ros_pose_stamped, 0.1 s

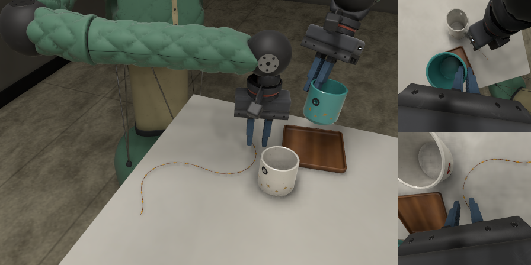R 821 140 863, 0 0 -100, -30 -95 0, 22. L 802 260 972, 21 -37 -91, -87 -50 0, 7. Camera 1415 -111 1373, -78 15 -61, 20 98 0
right_pose: {position: {x: 0.8210, y: 0.1400, z: 0.8632}, orientation: {x: 0.988, y: -0.152, z: 0.001, w: 0.002}}
right_gripper: {position: 0.0220}
left_pose: {position: {x: 0.8018, y: 0.2603, z: 0.9722}, orientation: {x: 0.846, y: -0.487, z: 0.188, w: 0.109}}
left_gripper: {position: 0.0072}

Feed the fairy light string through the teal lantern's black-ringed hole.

right_pose: {position: {x: 0.8203, y: 0.1384, z: 0.8639}, orientation: {x: 0.988, y: -0.152, z: 0.001, w: 0.002}}
left_pose: {position: {x: 0.8016, y: 0.2589, z: 0.9738}, orientation: {x: 0.846, y: -0.487, z: 0.189, w: 0.108}}
left_gripper: {position: 0.0001}
